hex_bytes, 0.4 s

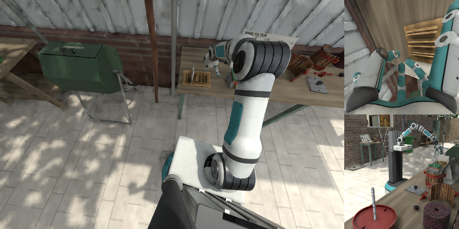R 292 632 746, 15 82 56, -94 30 -18, 22, tips 0 -19 147, 112 -36 130, 11 15 146, -11 15 146, -112 -36 130. Base. Camera 825, 0 90 43, 100 0 0

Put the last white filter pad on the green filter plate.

5A6B528846E8995AF3DCF800800800800800800800800800800800800800800800800800800
